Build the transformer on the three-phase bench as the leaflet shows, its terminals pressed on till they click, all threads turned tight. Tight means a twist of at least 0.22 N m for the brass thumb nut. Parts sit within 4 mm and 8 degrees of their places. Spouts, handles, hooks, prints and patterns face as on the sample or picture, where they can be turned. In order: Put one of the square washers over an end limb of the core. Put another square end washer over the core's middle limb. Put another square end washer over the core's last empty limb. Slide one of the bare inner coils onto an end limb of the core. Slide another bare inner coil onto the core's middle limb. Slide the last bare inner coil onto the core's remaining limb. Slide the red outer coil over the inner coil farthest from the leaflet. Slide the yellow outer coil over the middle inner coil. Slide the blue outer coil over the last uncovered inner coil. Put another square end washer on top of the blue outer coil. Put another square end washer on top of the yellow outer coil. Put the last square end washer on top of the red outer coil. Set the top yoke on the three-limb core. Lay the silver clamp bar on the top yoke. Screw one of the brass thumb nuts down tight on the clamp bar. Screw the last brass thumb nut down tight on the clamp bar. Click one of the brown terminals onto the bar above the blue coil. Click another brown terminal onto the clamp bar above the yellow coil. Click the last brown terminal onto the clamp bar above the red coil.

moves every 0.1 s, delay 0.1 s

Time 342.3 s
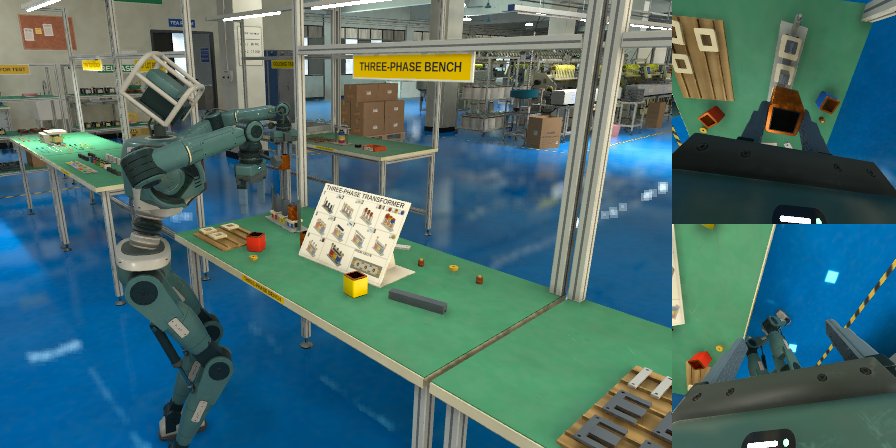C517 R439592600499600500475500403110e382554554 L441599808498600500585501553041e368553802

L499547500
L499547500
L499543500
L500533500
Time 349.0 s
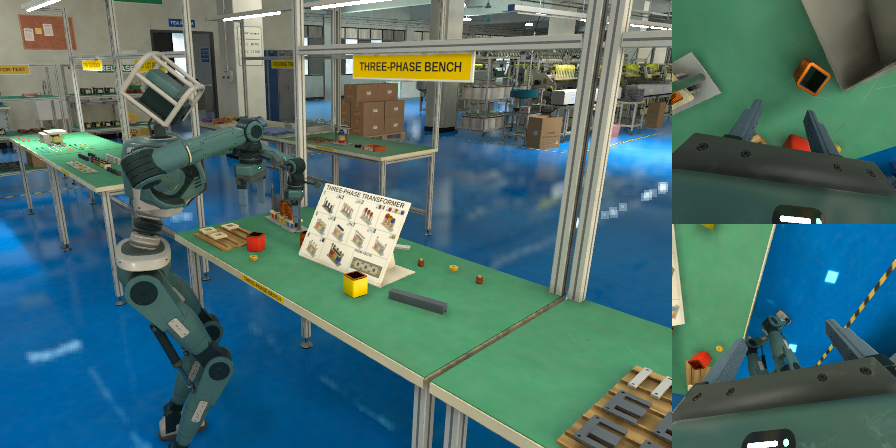C517 R439592600500600500475500403110e382554554 L458646738498600500490500401059e399574782

L505510481500517500500
L504508485500514500500
L503505490500510500500
L502502495
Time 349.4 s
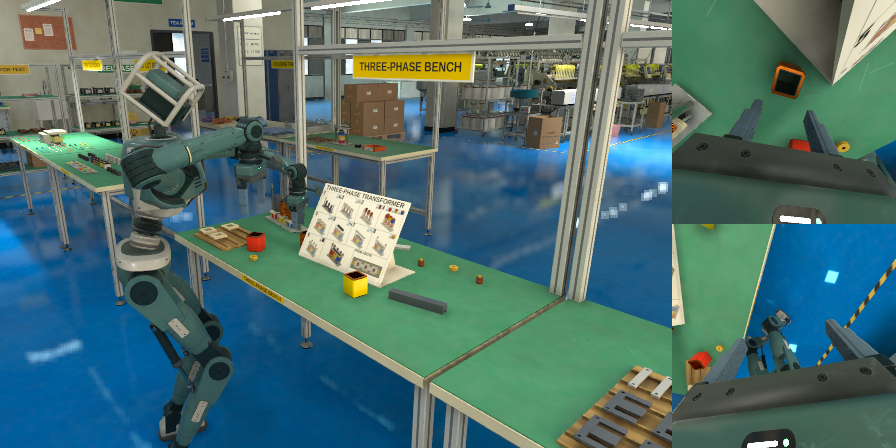C517 R439592600499600500475500403110e382554554 L460649731499600500467500405059e403577776

hold
hold
hold
L499492505498500497500e494491509
L499482510497501493500e487486519
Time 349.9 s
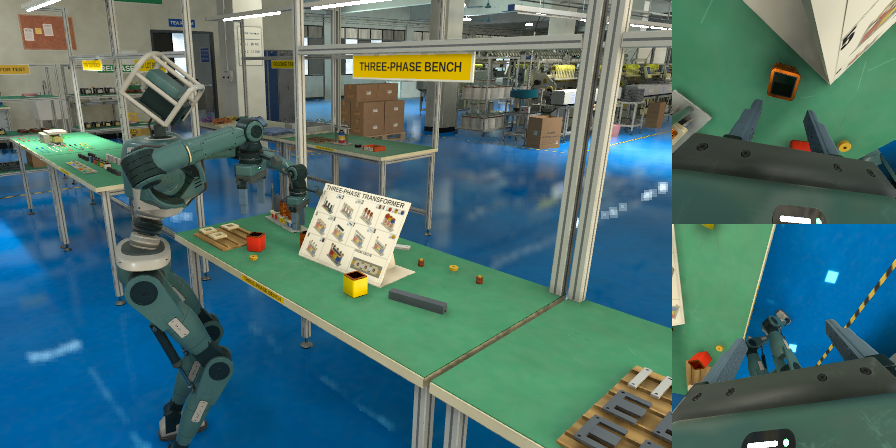C517 R439592600500600500475500403110e382554554 L461650730499600500465500406059e403577775

L499469518496501488500
L498463522494501485500
L498466520495501486500
L499476514496501490500
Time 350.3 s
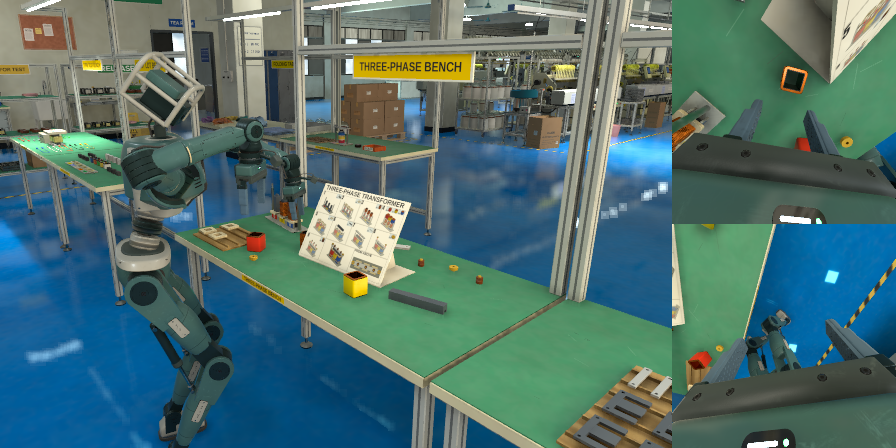C517 R439592600499600500475500403110e382554554 L460639737514599494464499407059e395571786

L500488506498500495500
L500496502
hold
hold
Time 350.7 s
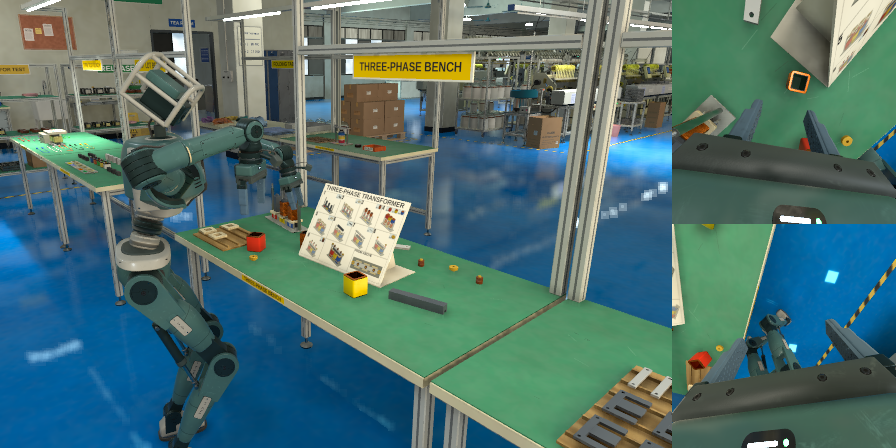C517 R439592600499600500475500403110e382554554 L460632740524597490464499407059e389569792

hold
B502495500
B504487499
B507478499
B509474499
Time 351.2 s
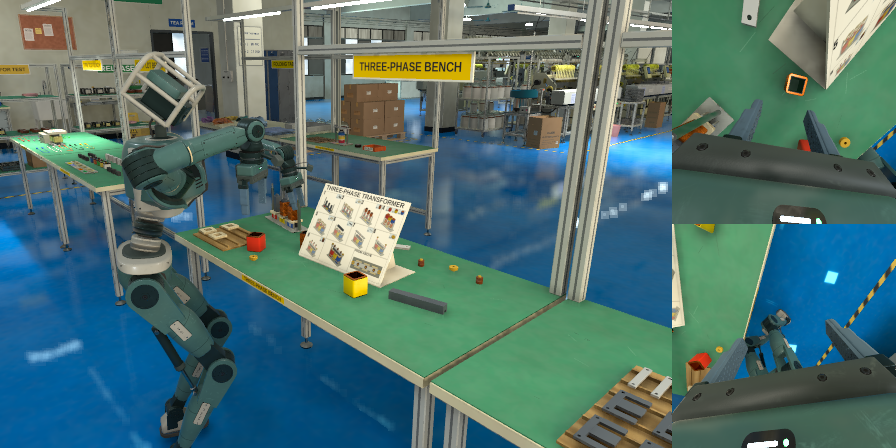C517 R441592597500600500475499403110e383554552 L462632738523597490464499407059e390569790

B509474499
B507479499
B504488500
hold
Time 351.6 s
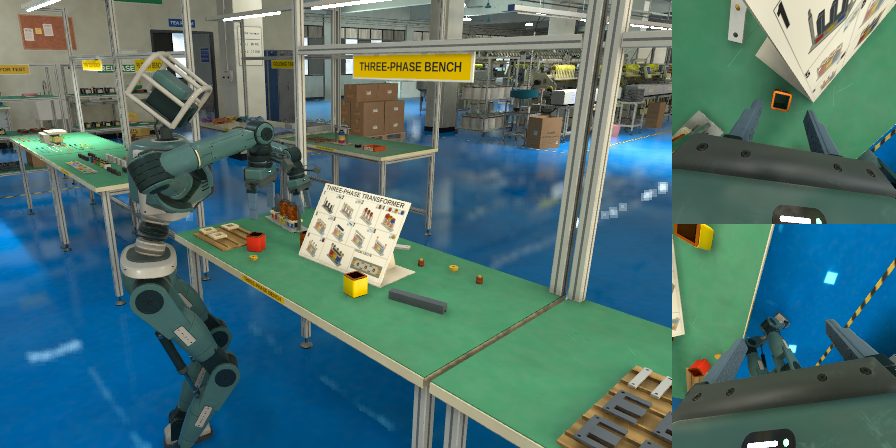C517 R448592588499600500475500403110e390554543 L469632729523597490463499407059e397569782

hold
hold
hold
hold
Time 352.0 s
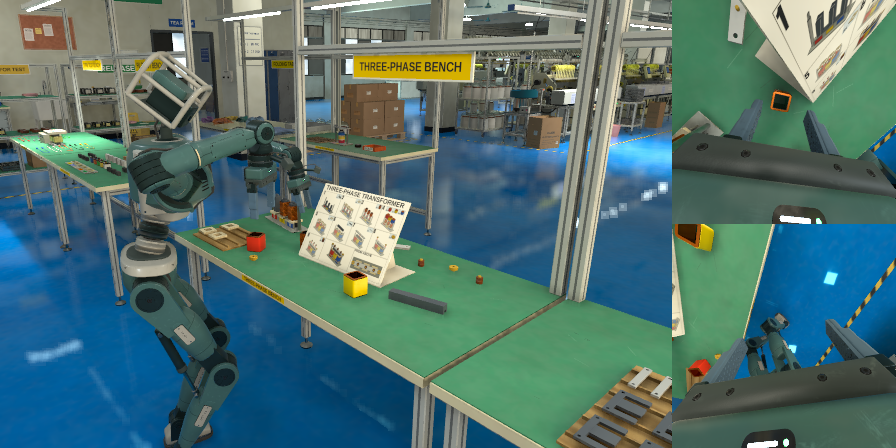C517 R448592589500600500475500403110e390554543 L469632729523597490464499407059e398569781

hold
hold
L500511500
L500524499
L500537500
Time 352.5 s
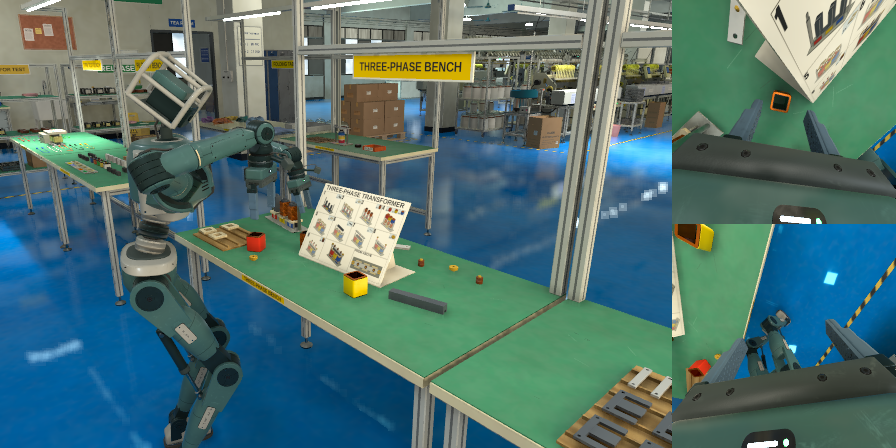C517 R448592588500600500475500403110e390554543 L469633729523597490463499407059e398569781

L501544500
L500547500
L500544500
L500532500
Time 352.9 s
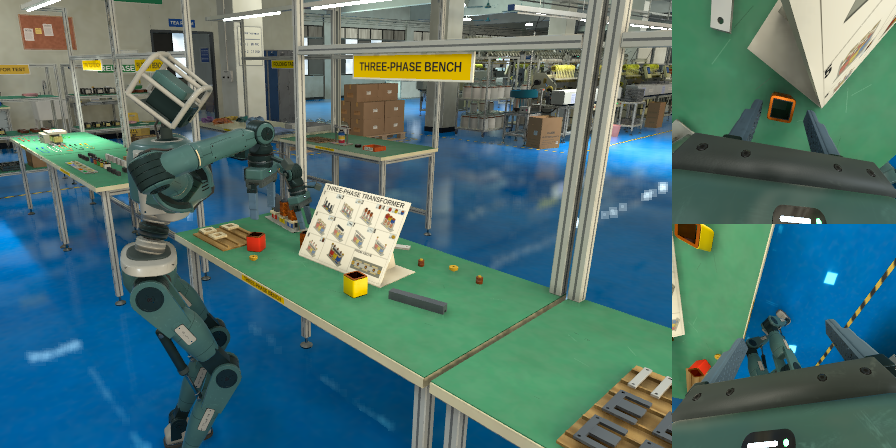C517 R448592588500600500475500403110e390554543 L469651729523597490463499407059e400578780

L500519500
L500508500
hold
hold
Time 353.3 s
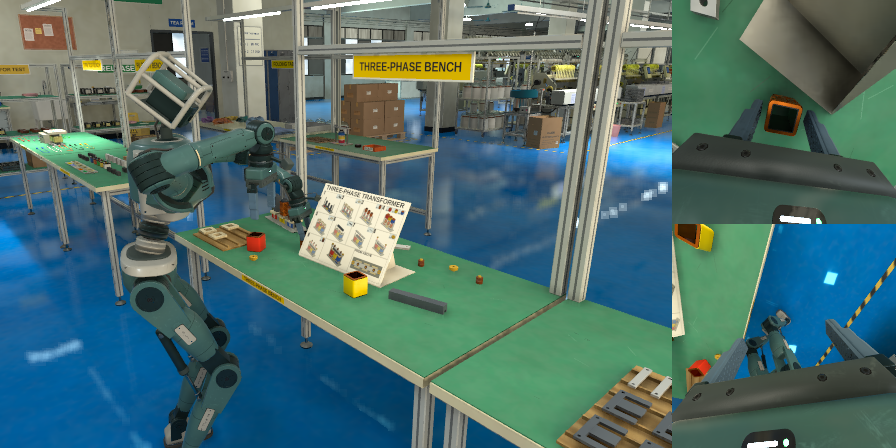C517 R448592588500600500475500403110e390554543 L469660729523597490463499407059e400583779

L500499500500500500476
hold
hold
hold
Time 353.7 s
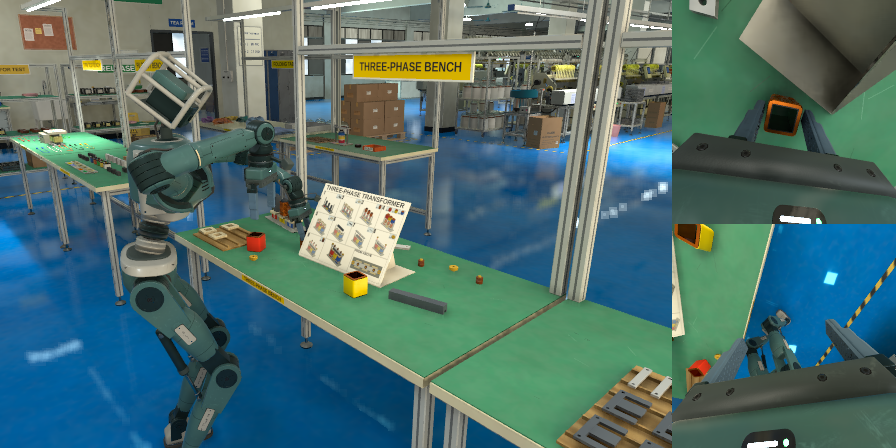C517 R448592588500600500475500403110e390554543 L469660729523597490464499407047e400583779

hold
hold
L500500500500500500493
L500500500500500500504
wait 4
L500491500
L500480500
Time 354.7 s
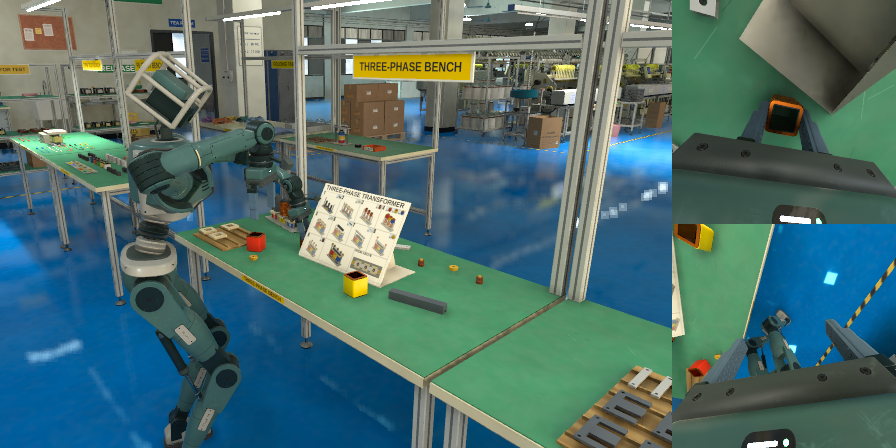C517 R448592588499600500475500403110e390554543 L468660729523597490464499407041e400583779

L501463500
L500451500
L500444500e497470502
L500445500
